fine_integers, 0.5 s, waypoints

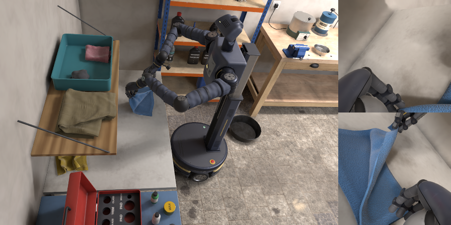R 497 -132 865, 0 0 -100, 86 51 0, 29, tips 15 25 124, 21 69 126, 4 69 125, -13 70 121, -27 72 109. L 629 55 914, 0 0 -100, -91 42 0, 0, tips 17 -36 126, 23 -52 126, 4 -51 125, -13 -47 122, -28 -49 109. Base. Camera 673 1385 2204, -16 -66 -73, -99 9 13
49721,-13236,86533,-15486,-27331,7,2948,1529,2476,12402,2104,6901,12555,351,6947,12502,-1269,6991,12135,-2745,7186,10894,62887,5520,91406,16853,-26489,9,2,1714,-3625,12562,2271,-5191,12614,422,-5064,12528,-1280,-4743,12167,-2797,-4852,10898,0,0,0

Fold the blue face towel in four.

49733,-13210,86545,-15487,-27333,8,2965,1489,2543,12463,2052,6931,12489,354,6955,12499,-1267,6997,12132,-2737,7193,10891,62512,6076,90812,16895,-26441,-35,0,1803,-6299,11488,1991,-3774,12030,463,-4465,12236,-1278,-4787,12164,-2788,-4849,10899,7,0,-2
